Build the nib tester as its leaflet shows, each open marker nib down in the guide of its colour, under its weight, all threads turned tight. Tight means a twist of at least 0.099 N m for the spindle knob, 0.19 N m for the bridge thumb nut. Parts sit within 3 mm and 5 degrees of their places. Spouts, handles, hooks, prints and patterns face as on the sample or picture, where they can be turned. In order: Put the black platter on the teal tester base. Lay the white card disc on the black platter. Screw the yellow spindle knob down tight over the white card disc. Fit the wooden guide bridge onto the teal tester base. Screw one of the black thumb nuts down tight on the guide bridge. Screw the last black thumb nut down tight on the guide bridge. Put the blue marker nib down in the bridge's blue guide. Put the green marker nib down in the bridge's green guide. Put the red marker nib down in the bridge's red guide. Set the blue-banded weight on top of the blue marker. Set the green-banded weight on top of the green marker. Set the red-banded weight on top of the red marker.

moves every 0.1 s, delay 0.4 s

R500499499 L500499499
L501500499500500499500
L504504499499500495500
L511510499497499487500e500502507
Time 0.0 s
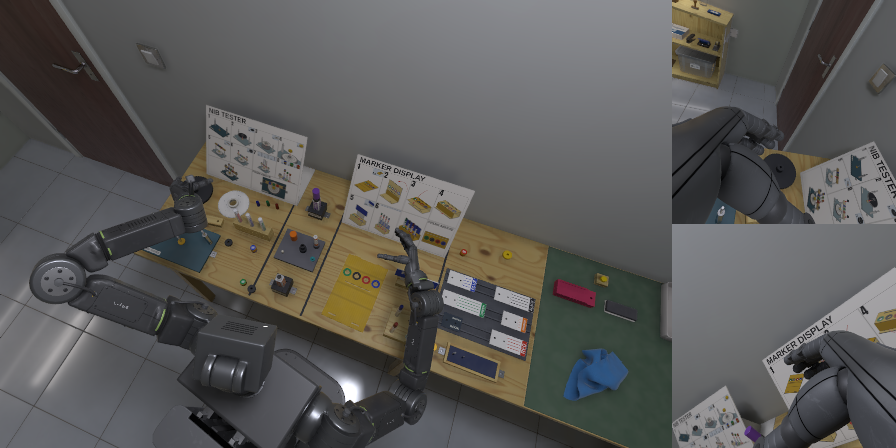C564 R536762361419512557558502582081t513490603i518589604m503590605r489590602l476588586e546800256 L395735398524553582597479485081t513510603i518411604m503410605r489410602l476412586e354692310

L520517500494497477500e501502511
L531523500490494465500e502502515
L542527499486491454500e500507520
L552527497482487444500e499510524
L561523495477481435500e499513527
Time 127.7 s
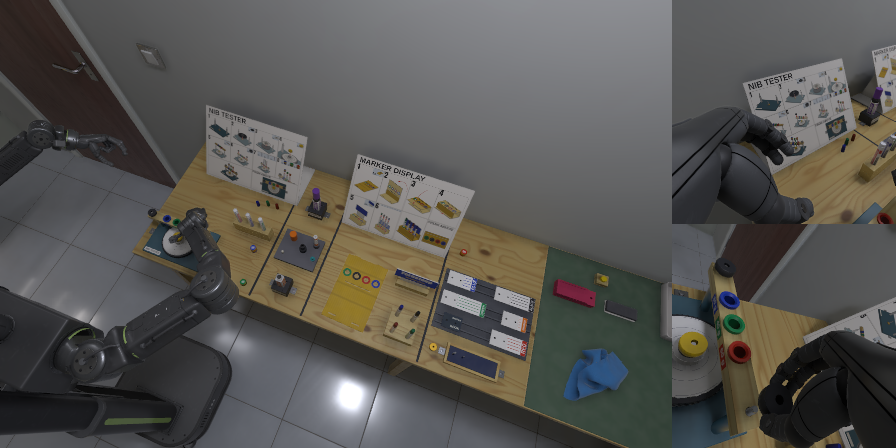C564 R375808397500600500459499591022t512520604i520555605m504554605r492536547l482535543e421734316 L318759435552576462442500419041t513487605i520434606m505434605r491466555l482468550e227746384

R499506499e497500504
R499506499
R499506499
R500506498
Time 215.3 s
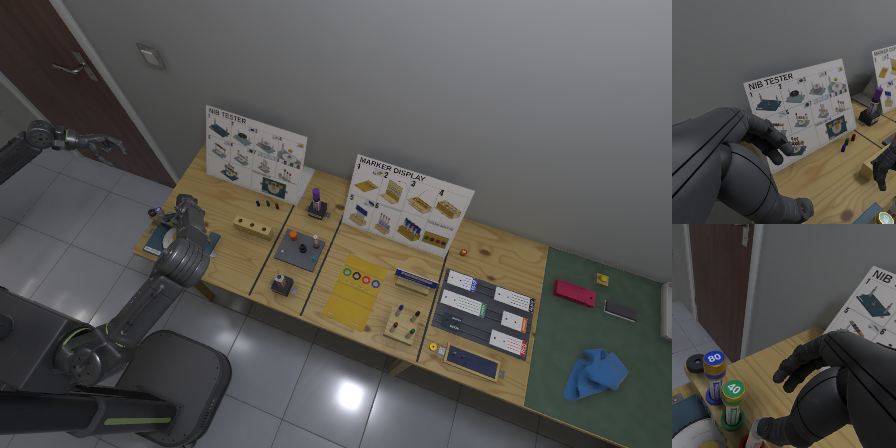C564 R366798405452588500493496600032t512517605i520561605m505562606r492534555l482533550e412720323 L318759435552576462442500419041t513487605i520434606m505434605r491466555l482468550e227746384

R524509495499505506500
R515505497500503503500
hold
hold
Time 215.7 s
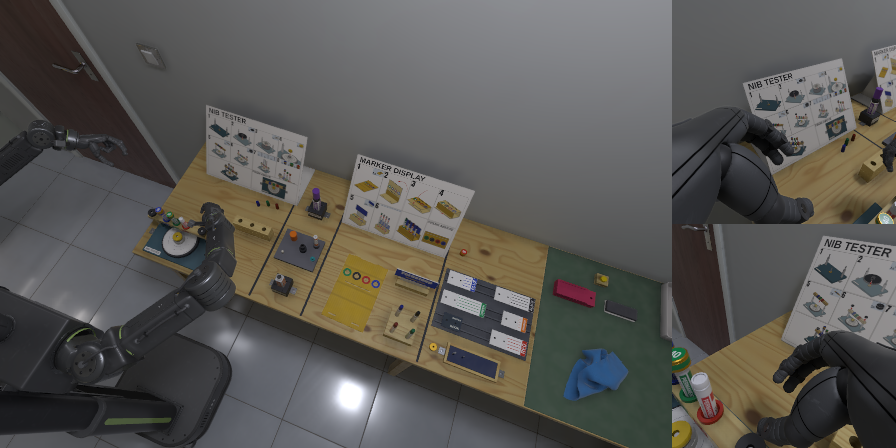C564 R383805403439579505506499600032t512517605i520561605m505562606r492534555l482533550e422732315 L318759435552576463442500419041t513487605i520434606m505434605r491466555l482468550e227746384

hold
hold
hold
hold
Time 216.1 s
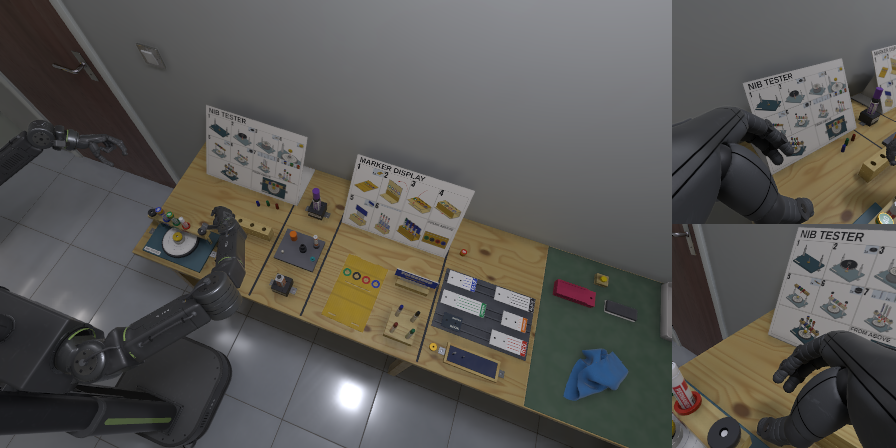C564 R388807402436577507510500599032t512517605i520561605m505562606r492534555l482533550e423735313 L318759435552576462442500419041t513487605i520434606m505434605r491466555l482468550e227746384

R498499499
hold
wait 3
B500499500
B501495500
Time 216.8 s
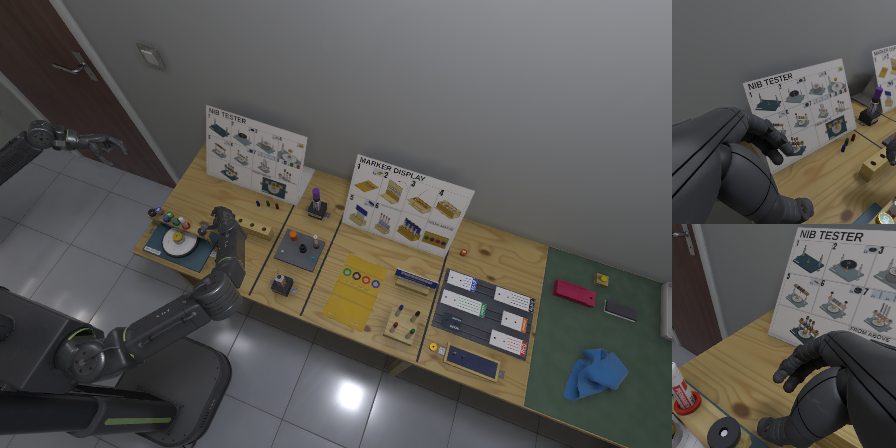C564 R388807402436577507510500599032t512517605i520561605m505562606r492534555l482533550e423735313 L318759435552576462442500419041t513487605i520434606m505434605r491466555l482468550e227746384

B503488500
B505481500
B507475500
B508469500
R501500499 B510463500
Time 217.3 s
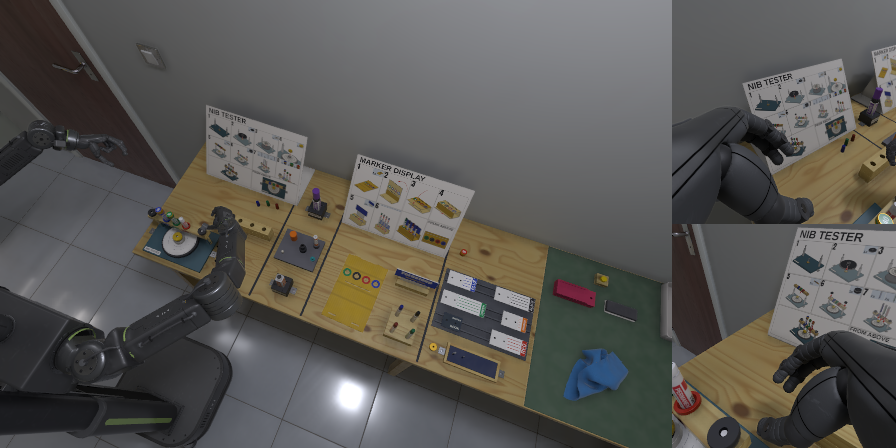C564 R389806402437577507510500599032t512517605i520561605m505562606r492534555l482533550e425735313 L319759435553576462442500419041t513487605i520434606m505434605r491466555l482468550e229746384

B511458500
B513453500
B514448500
B515443500
